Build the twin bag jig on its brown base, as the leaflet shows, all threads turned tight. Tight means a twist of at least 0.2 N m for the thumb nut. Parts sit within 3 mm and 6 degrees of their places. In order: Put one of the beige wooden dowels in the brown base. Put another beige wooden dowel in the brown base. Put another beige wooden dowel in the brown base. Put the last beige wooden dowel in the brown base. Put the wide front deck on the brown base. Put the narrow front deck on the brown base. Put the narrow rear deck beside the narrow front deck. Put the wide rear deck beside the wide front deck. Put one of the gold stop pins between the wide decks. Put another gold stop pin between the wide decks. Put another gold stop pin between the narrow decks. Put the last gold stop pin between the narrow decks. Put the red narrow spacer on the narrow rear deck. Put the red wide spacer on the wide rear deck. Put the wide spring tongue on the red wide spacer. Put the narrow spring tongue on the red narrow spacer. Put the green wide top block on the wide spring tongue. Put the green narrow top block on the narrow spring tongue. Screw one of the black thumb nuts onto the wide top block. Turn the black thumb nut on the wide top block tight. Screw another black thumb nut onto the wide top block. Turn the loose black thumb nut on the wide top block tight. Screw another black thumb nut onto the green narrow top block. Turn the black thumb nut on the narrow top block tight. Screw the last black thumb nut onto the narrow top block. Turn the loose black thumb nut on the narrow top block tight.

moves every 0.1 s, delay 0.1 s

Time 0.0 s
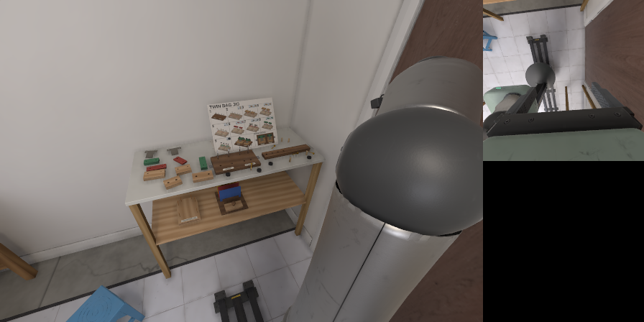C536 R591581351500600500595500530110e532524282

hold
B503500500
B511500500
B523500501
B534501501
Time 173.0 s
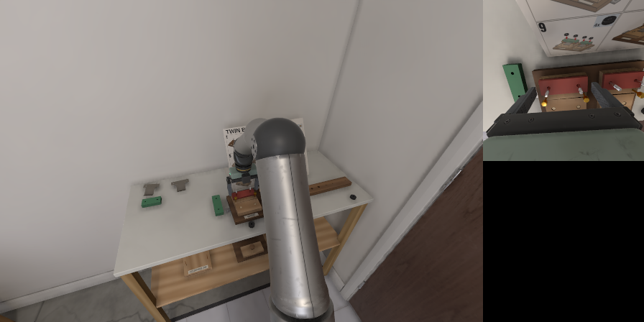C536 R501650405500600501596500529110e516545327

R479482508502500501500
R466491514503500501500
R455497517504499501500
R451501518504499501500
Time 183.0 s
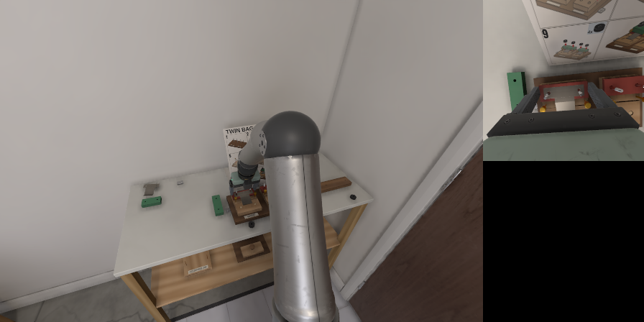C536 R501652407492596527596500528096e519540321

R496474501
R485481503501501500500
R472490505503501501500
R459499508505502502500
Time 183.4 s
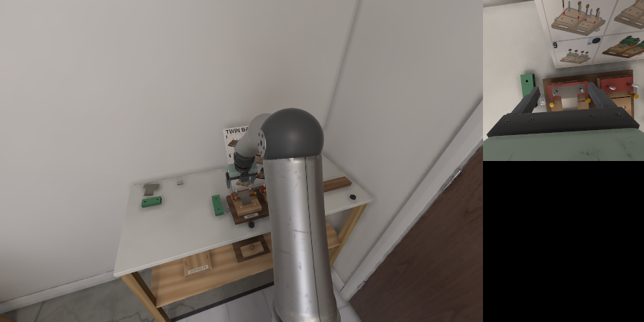C536 R492644409491595530596500527096e516538318

R453505510506503502500
R450507510506503501500
R450506510506503501500
R450506510506502501500
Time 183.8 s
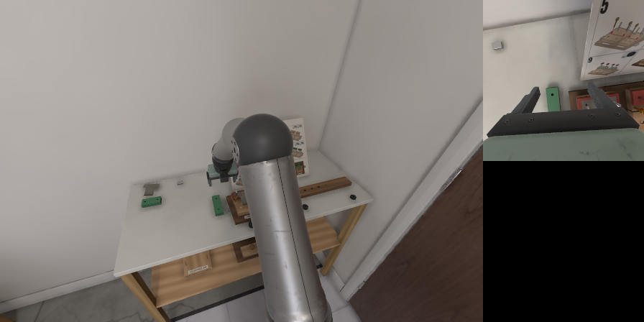C536 R473646413491592538597500523096e503542320

R450507510506502502500
R451507510506503502500
R450507510506503501494
R450507510507503501500
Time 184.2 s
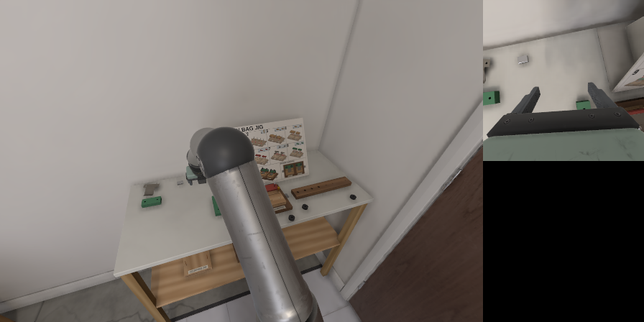C536 R450650417491588546598500519090e488549321

R451507510507503501500
R451507510507503501500
R451507510507503501500
R451506509506502501500
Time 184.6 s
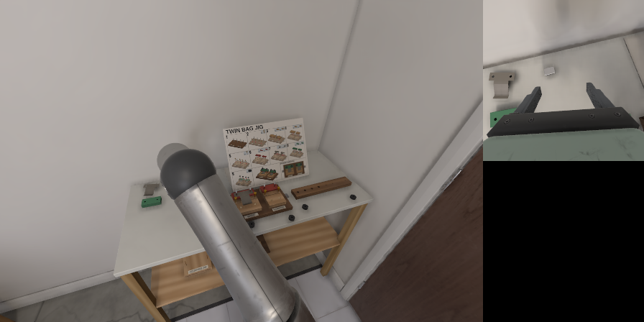C536 R428653422492583555599500514090e471561320

R451507509506502501500
R451507509507503501500
R450507509507503501500
R451507509507503501500
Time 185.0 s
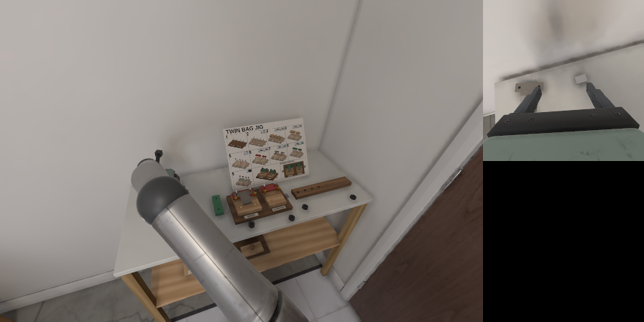C536 R406656426494578563600500510090e457578319

R453507509507503501500
R462506507506502501500
R475504505504501501500
R488501503
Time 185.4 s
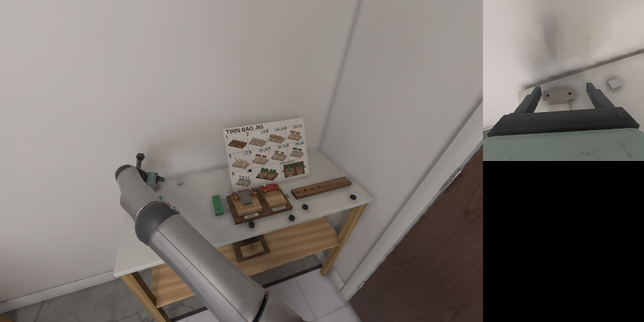C536 R389658429496572569600500506090e451598322

R496500501501500500500
hold
R500500500
R501501500
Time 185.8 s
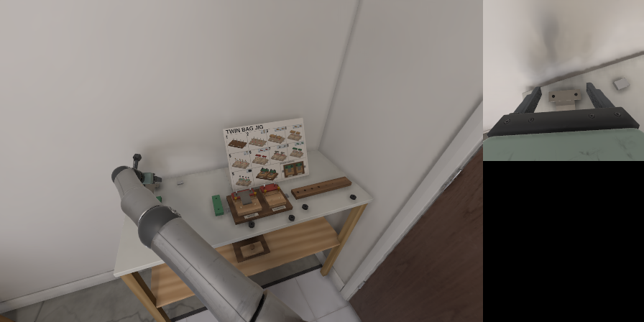C536 R388658429496572570600500506090e451600322

R500504500
R499508501
R499512501
R499513500
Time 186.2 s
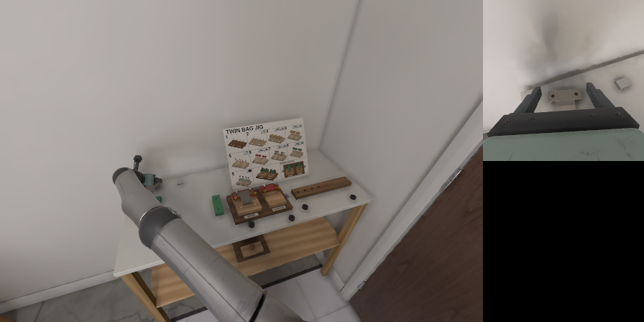C536 R388662429496572570600500506090e450603323

R499509500500499500500
R500505500
hold
hold
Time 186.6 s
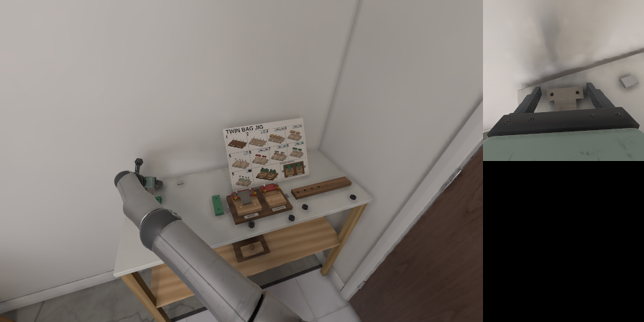C536 R388664429495572570600500507090e450604323

R500500500500500500472
hold
hold
hold
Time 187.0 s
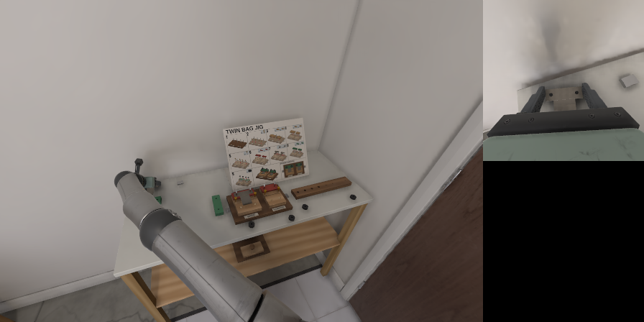C536 R388664429495572569600500507073e450604323

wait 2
R502493500
R506485499
R518480495
R531481491
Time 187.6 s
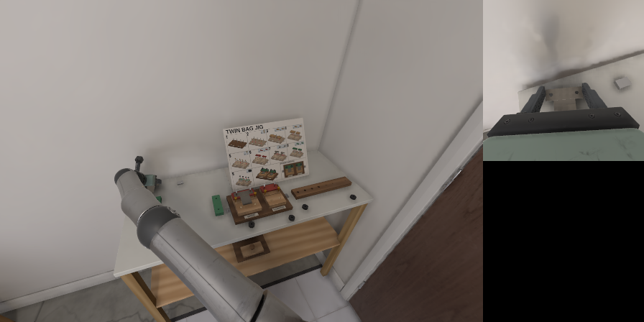C536 R394658428495571570600500507073e450594320

R541487487
R547496486
R549500486
R549501487
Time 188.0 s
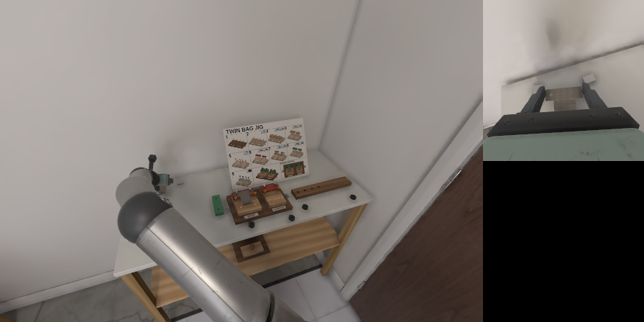C536 R412656423494571570600501507073e454574311

R544507488
R537512489
R523516493
R510517498500501500500
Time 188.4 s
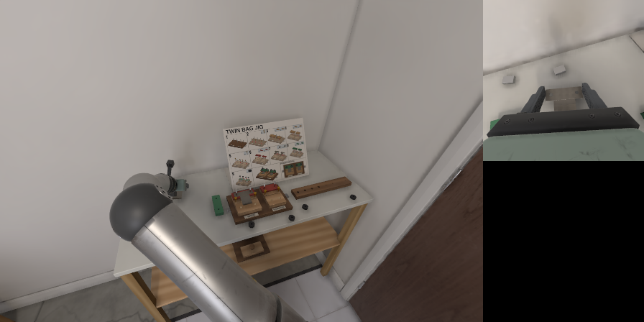C536 R428661418495572570600501507073e456567307

R502515500
R501509500
R500504500
R500503500
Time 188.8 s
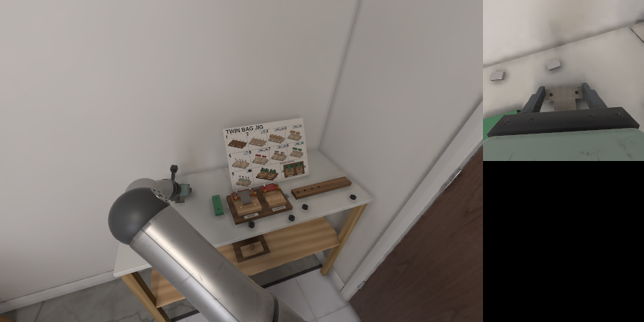C536 R428665418495572570600501506073e454570308

hold
hold
hold
R500500500500500500511
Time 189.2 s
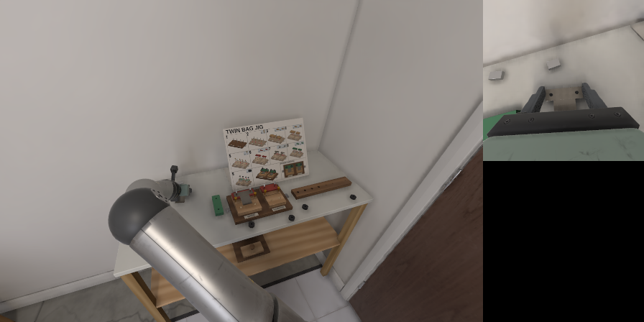C536 R428665418495572570600501506074e454570308

hold
hold
hold
R500498500499500500500
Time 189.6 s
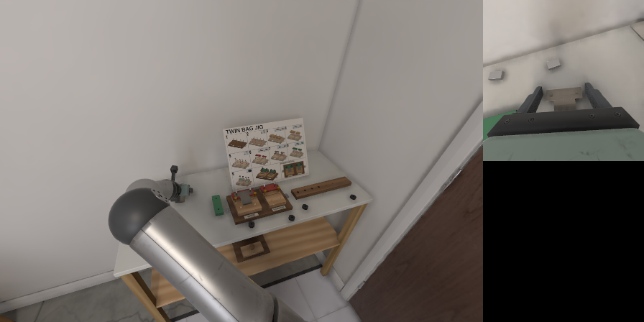C536 R428665418495572570600501506084e454570308

R500494500497500499500
R500492502491500499500
R500494503483500499500
R501495503476500498500
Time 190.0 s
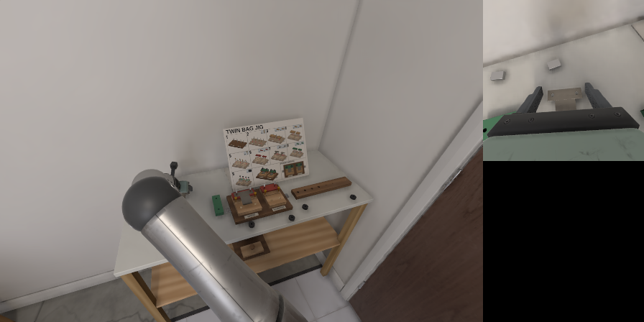C536 R428663419497584555600500506084e463566316

R499495500473500498500
R500497498472500499500
R500498496471500499500
R501498495474500499506
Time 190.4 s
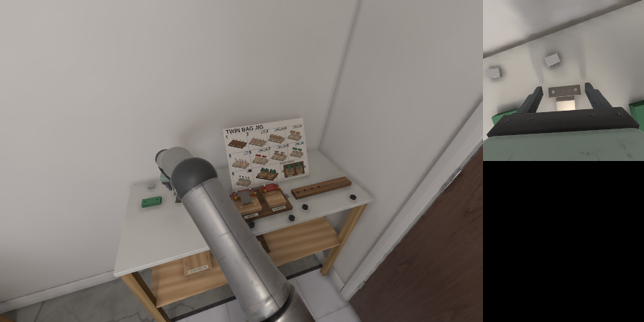C536 R428661418499598521600500506084e475574334

R501499495480500499500
R500500496488500499500
R500501498495500500500
hold
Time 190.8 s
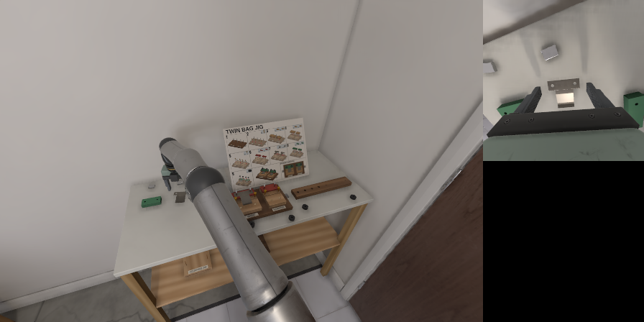C536 R428661416500600501600500506090e476585341

hold
hold
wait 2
R500505500
R500510500499499500500
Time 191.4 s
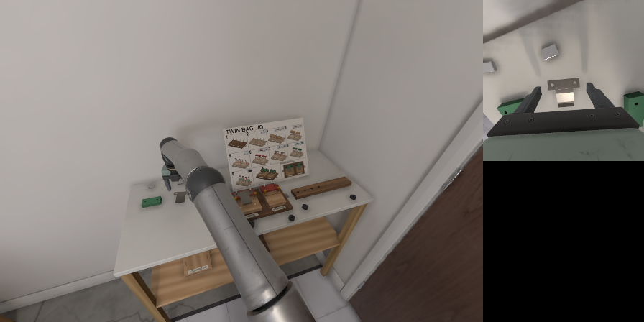C536 R428661416500600501600500506090e476585341

R500514500
R500514500500499500500
R500511499
R499507500
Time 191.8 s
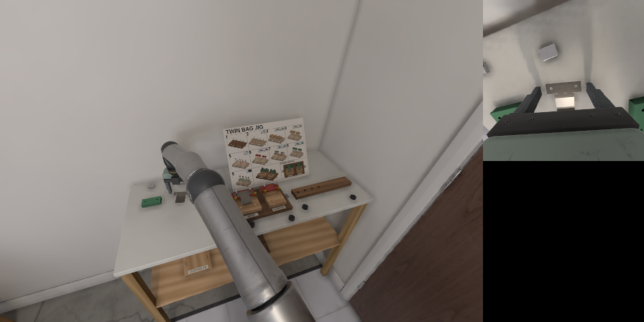C536 R428667416500600500600500507090e476588342

hold
R500501500
R500501500500500500472
hold
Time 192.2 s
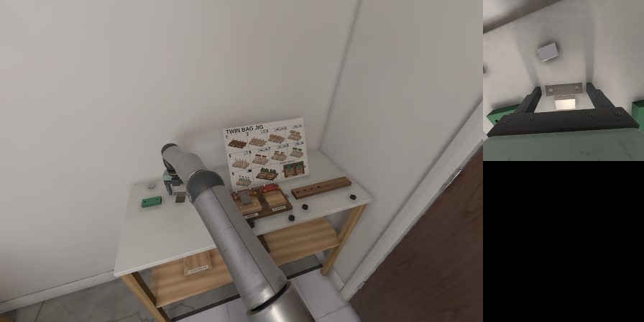C536 R428667416500600500600500507076e476588342

hold
hold
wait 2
R501493500
R504482500
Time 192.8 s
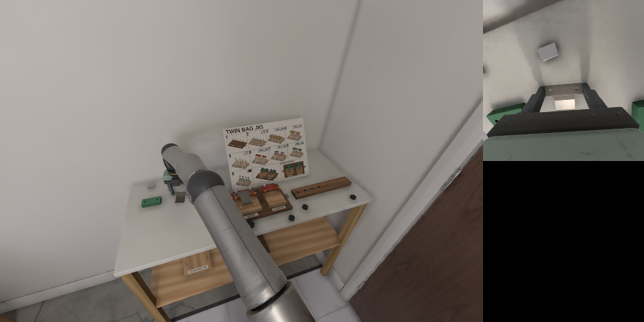C536 R428667416500600500600500507073e476587342

R512468499500499500500
R522460498500498500500
R533462497500497500500
R542470497500497500500
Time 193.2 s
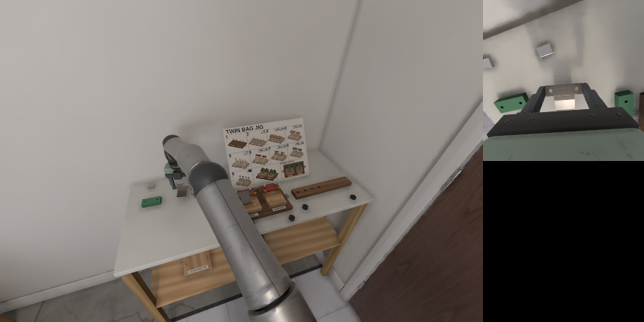C536 R435653416500600501600500510073e483573339

R548479497500496500500
R551485497501496500500
R552492497501496500500
R553496496501496500500
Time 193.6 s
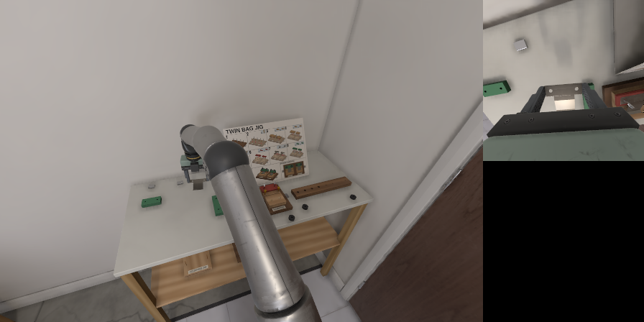C536 R460644414499600502599501517073e496558334

R554498497501496500500
R554499497501496500500
R553500497502497500500
R553500497502497500500
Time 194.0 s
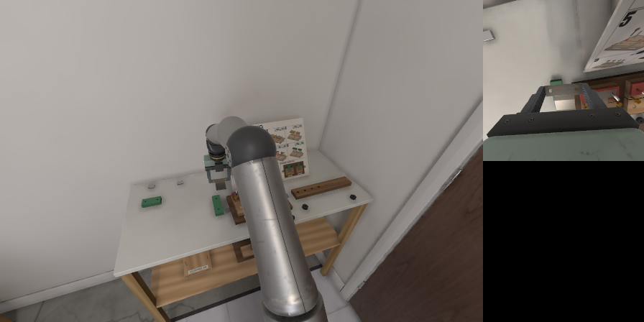C536 R484644412498600505597500522073e508549330

R554499497502497500500
R554500498502497500500
R553500500503497501500
R553500503503498501500
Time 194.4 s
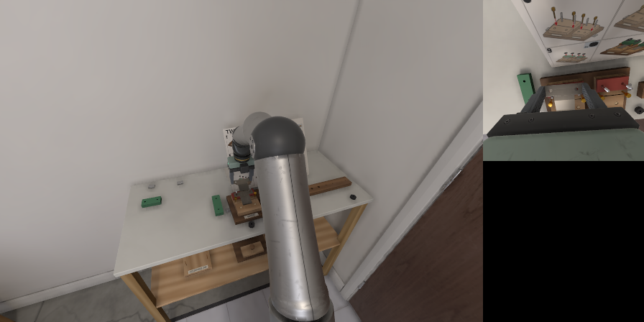C536 R505644411498600508596500527073e519544327

R553500506503498501500
R549501507503499501500
R536503506503499500500
R521504505
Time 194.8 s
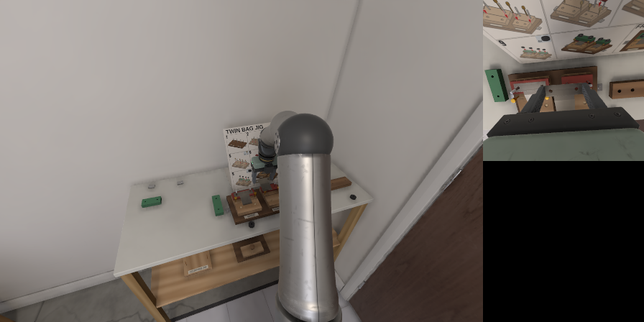C536 R529645414496599513596500529073e529544327

R509502503501500500500
hold
hold
hold
